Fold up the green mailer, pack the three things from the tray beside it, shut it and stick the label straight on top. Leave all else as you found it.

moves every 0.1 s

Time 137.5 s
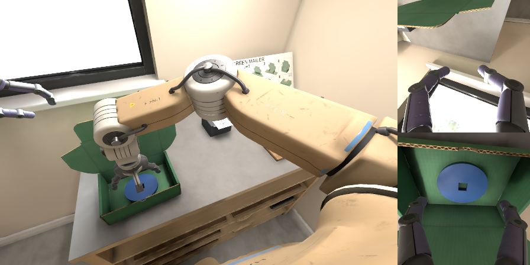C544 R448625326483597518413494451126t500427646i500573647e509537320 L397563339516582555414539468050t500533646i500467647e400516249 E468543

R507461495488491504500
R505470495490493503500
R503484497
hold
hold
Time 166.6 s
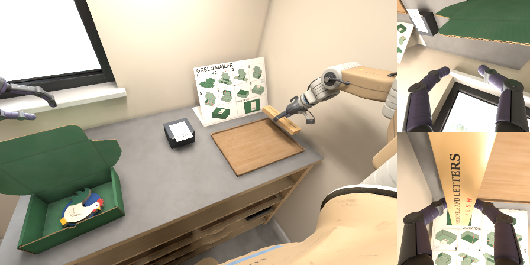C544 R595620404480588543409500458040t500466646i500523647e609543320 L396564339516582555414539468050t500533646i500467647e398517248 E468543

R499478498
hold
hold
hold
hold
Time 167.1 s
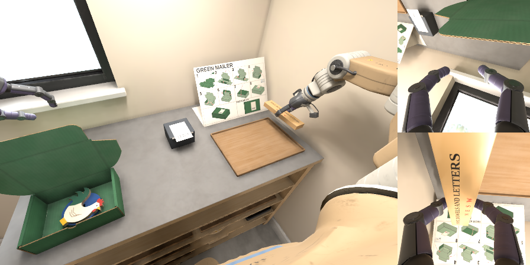C544 R595615404480588542409500458040t500466646i500523647e609541320 L396564339516582555414539468050t500533646i500467647e398517248 E468543

B500501500
B501507500
B503520500
B506534499
B508546499
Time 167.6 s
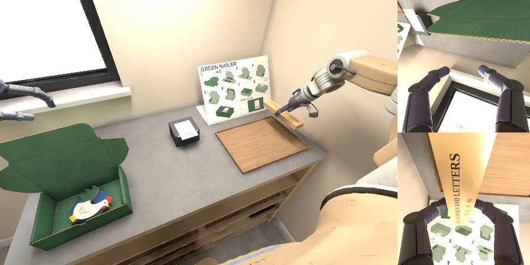C544 R593615403480588542410500457040t500466646i500523647e610541320 L395564338516582555414538467050t500533646i500467647e398517248 E468543

B509554499
B509559499
B510559499
B509557500
B508549500
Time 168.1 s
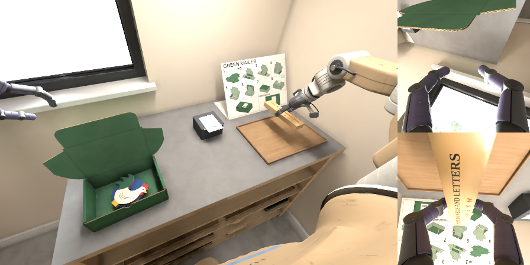C544 R595615404480588542409500458040t500466646i500523647e613541321 L396564339516582555414539468050t500533646i500467647e401517249 E468543

B506539500
B504524500
B502511500
hold
hold
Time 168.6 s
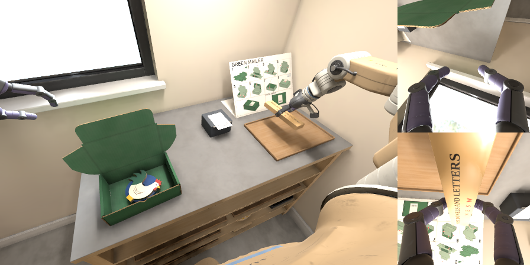C544 R595615404480588542409500458040t500466646i500523647e610541320 L397564339516582555414539468050t500533646i500467647e398517248 E468543

hold
hold
hold
hold
hold
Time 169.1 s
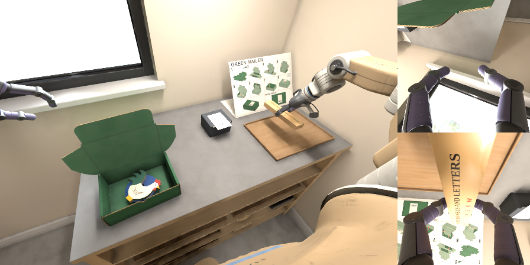C544 R595615404480588542409500458040t500466646i500523647e610541320 L396564339516582555414539468050t500533646i500467647e398517248 E468543

hold
hold
R487497491500492500500
R476497485500484500500
R471498482500481500500
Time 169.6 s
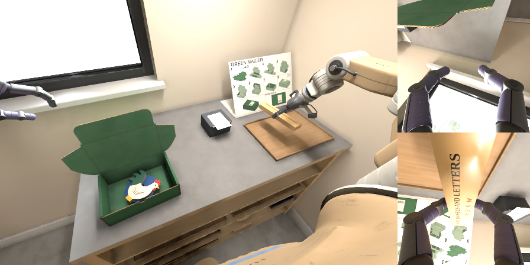C544 R588615400474588539417500445040t500466646i500523647e610541319 L396564339516582555414539468050t500533646i500467647e398517248 E468543

R472498482500480500500
R473498482500480500500
R473498481500481501500
R473498480500481501500
R473498480500481500500
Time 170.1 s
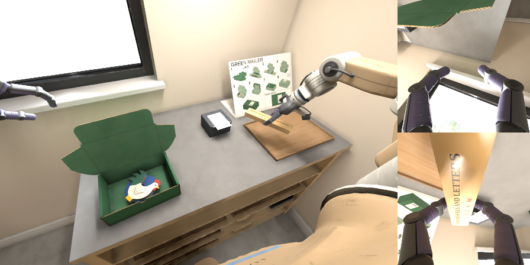C544 R574615391462588528441500419040t500466646i500523647e611541318 L396564339516582555414539468050t500533646i500467647e398517248 E468543

R473498481500481500500
R472498481500480500500
R472498480500480500500
R470498478500481500500
R466498475500482501500
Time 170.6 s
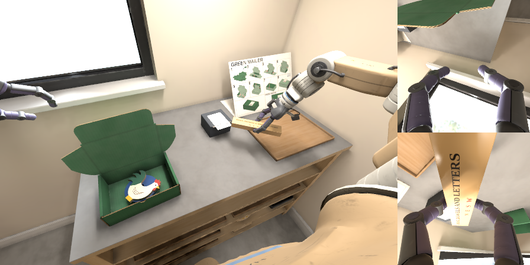C544 R558615380455588513473501404040t500466646i500523647e609541320 L396564339516582555414539468050t500533646i500467647e398517248 E468543

R461498472500483501500
R458498470500484500500
R457498470500485500500e489496510
R458498470499485500500
R459497471499485500500
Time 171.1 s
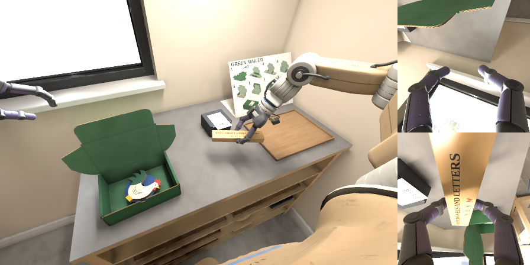C544 R536615364454589499503500400040t500466646i500523647e605540324 L396564339516582555414539468050t500533646i500467647e398517248 E468543

R458498470500485500500
R459498470500485501500
R457498469500485501500
R458498471500485500500
R457498471500485500500
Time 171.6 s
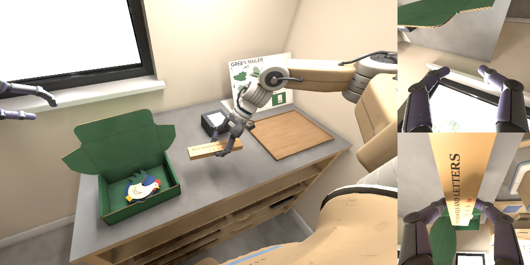C544 R513615349456589486530500405040t500466646i500523647e593540332 L396564339516582555414539468050t500533646i500467647e398517248 E468543

R457498472500485501500
R456498473500486501500e460498514
R455498474500487500500e455497514
R454498478500489500500e452497511
R453498482500492500500
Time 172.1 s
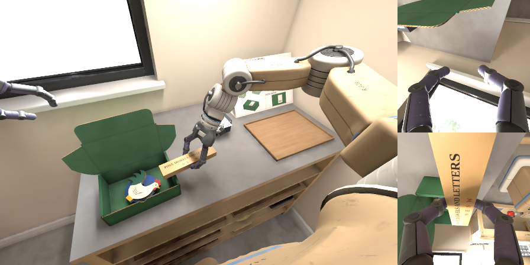C544 R490615336460588476552500415040t500466646i500523647e572539339 L396564339516582555414539468050t500533646i500467647e399517248 E468543

R451498484
R452498485
R450498485500503501500
R450498485500506501500
R451498485500507501500
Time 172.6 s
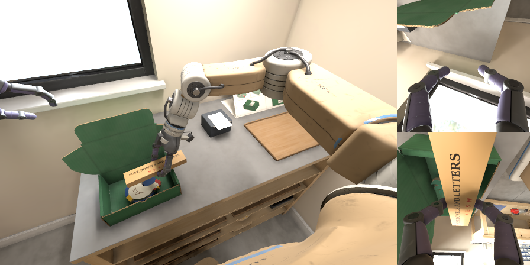C544 R463615328459588477549499413040t500466646i500523647e548540339 L396564339516582555414539467050t500533646i500467647e399517248 E468543

R453500487501507500500
R461509495501506500500
R470519502
R484526505500502501500
R495530504
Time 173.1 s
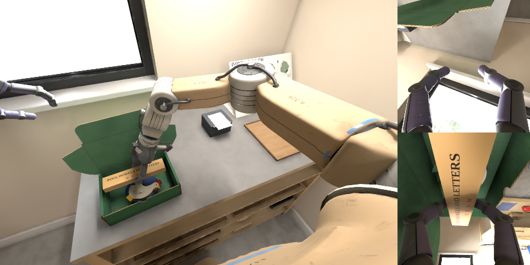C544 R447624328458588479543499410040t500466646i500523647e530545334 L397564339516582555414539468050t500533646i500467647e399517248 E468543

R501530502
R503527500
R503520499
R501514499
R501506499
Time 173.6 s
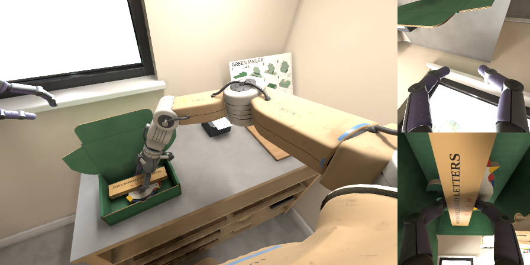C544 R447636328458588480542499409040t500466646i500523647e528553332 L397564339516582555414539468050t500533646i500467647e399517248 E468543

hold
hold
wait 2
R502498500
R502499500
hold
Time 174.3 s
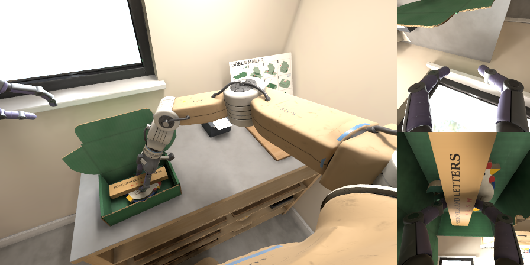C544 R447637328458588480542500409040t500466646i500523647e528554332 L397564339516582555414539468050t500533646i500467647e399517248 E468543

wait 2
Rt500504499i500494498
Rt500499500i500499500
Rt500498500i500502500
Rt500496500i500504500
Rt500494500i500513500
hold
Rt500501500i500508500
